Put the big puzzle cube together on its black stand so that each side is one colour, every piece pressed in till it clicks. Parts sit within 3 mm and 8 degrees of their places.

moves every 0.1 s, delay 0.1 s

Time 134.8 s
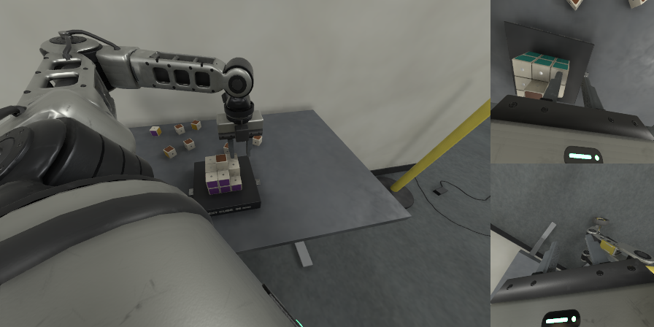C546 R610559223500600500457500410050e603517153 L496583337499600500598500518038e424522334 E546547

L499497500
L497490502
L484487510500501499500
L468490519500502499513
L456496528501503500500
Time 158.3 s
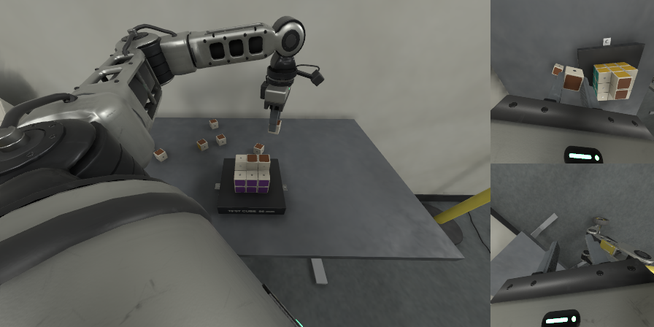C546 R610559223500600500457500410050e603518152 L519569352501600501469501405030e448523343 E546547

L459496458499486501500
L460498459499486500500
L465500464499488500500
L472502472499490501500
L484507484499494501500
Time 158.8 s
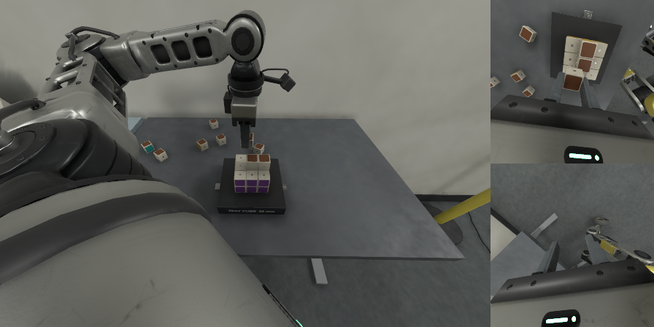C546 R610559223500600500457500410050e603517153 L498566331501600501493501400030e427523336 E546547

L495510494
L500507499
hold
hold
L501514500
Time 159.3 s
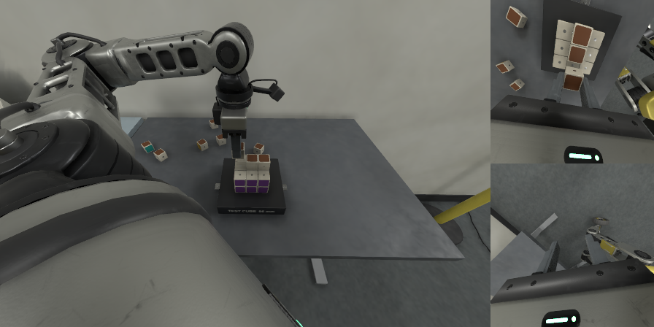C546 R610559223500600500457500410050e603517152 L494569326500600500499500400030e423524334 E546547

L502527500
L502525500
L502517500
L502511499
L501508500
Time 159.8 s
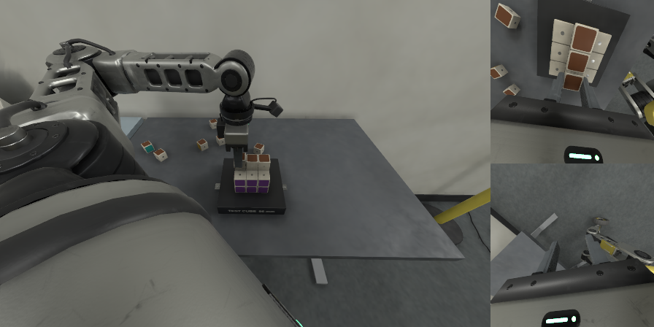C546 R610559223500600500457500410050e603517153 L495579326500600500499500400030e424526334 E546547

L500506500
hold
hold
L500506500500500500515
L500506500500500500514
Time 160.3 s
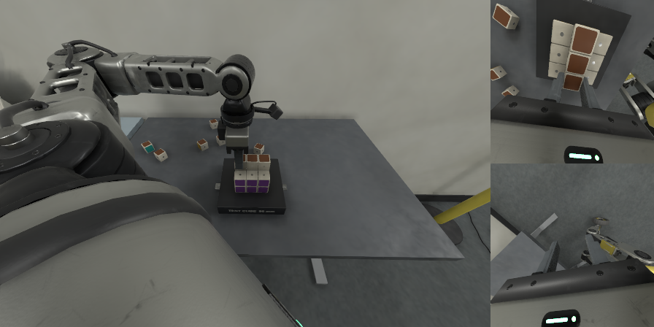C546 R610559223500600500457500410050e603517153 L496580327500600500499500400036e424526334 E546547

hold
hold
L500497500
L500485500
L498474501500501500500
